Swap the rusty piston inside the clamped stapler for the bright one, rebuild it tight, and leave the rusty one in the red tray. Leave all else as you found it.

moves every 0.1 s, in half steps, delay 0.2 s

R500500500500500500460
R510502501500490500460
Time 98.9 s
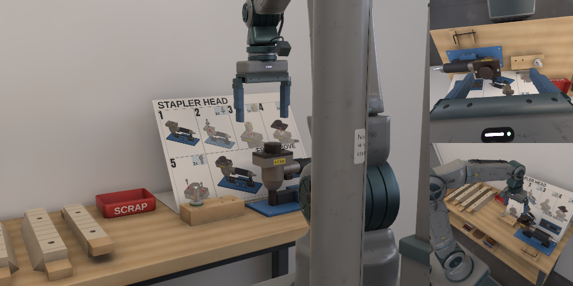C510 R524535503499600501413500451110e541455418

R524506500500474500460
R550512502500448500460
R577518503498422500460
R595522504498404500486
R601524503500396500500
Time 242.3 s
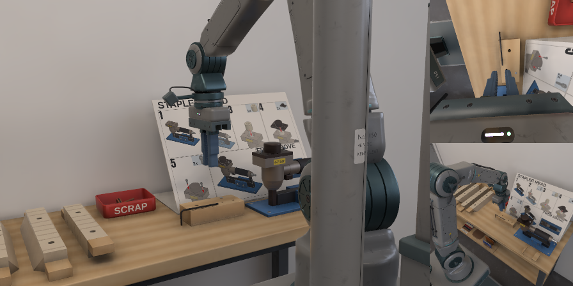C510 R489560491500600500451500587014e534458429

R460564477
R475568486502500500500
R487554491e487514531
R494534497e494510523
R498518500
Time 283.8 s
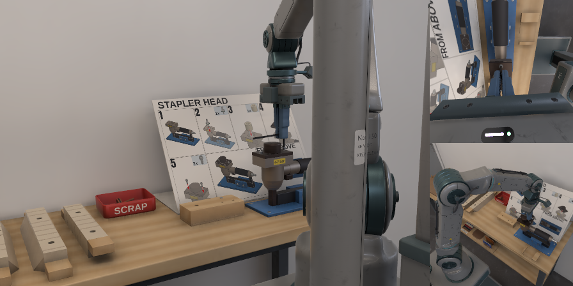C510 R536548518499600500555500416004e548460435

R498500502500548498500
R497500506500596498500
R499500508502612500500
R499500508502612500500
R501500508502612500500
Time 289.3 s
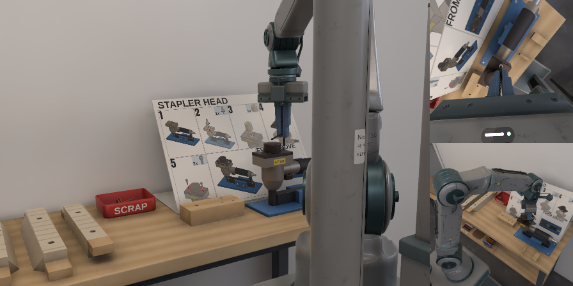C510 R538547517500600500595500468004e549459434

hold
R500506500e508502503
R500508500
hold
hold
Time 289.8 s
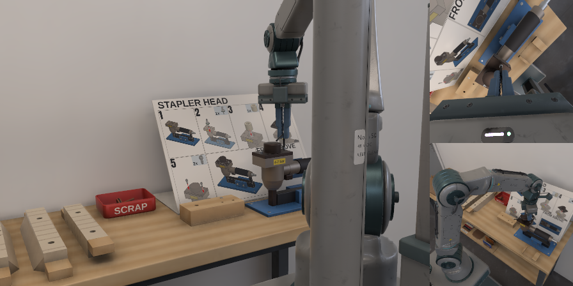C510 R537548517500600500595500468004e550459435

hold
R498500500500550500500
R494500503500600500500
R492500505500616498500
R495500507500618498500
R497500506502618500500
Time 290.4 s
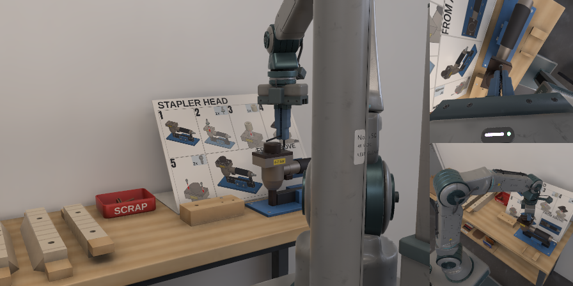C510 R537548517500600500570500429004e548460435

R497500508502618500500
R499500508502618500500
R501500508500618500500
R503500508500620500500
R505500508500620498500
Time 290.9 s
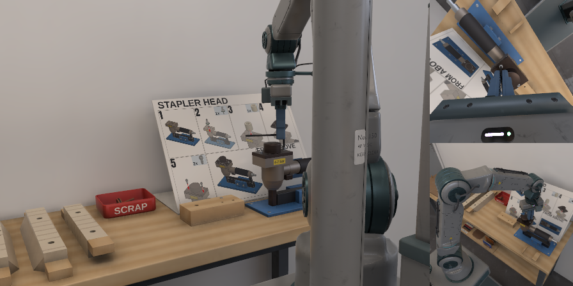C510 R536549519500600500467500405004e545460437

R507500505502618498500
R506500503502618500500
R508500503502620500500
R508500501500618498500
R508500499500618498500
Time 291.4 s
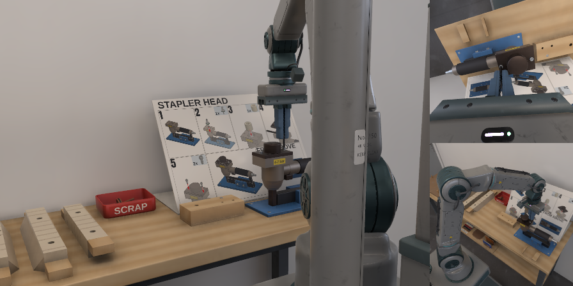C510 R538549521499600500401500488004e543460438

R508500497502620498500
R506500495502620498500
R505500493502618500500
R503500494502618500500
R503500492500618498500
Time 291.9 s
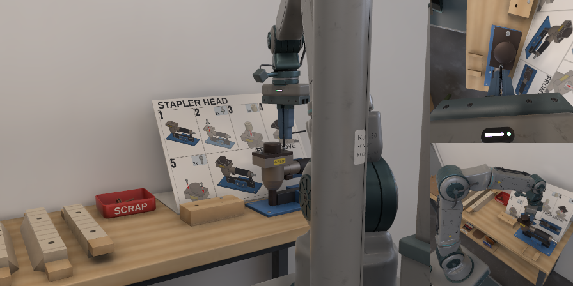C510 R540549520500600500446500584004e540460436

R501500492500618498500
R499500492500620500500
R497502492500620500500
R495502494500610498500
R496500496500568498500
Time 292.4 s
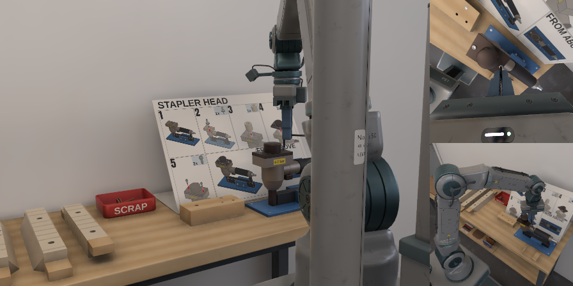C510 R540549518500600500552500586004e538459435

R498500498500526500500
hold
hold
R500494500500490500500
R502488502500474500500
